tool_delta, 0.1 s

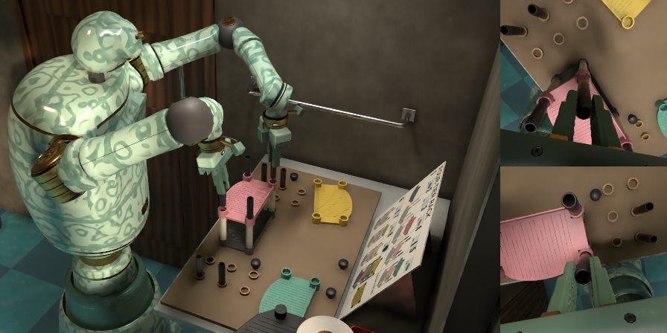R -58 896 1146, 19 98 -9, -38 -1 -92, 17. L 81 895 1271, 1 100 0, 38 0 -93, 17. Base. Camera 1114, 1 59 81, 100 -2 0

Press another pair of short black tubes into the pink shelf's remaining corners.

R497499508500500500483 L499499509500500500483
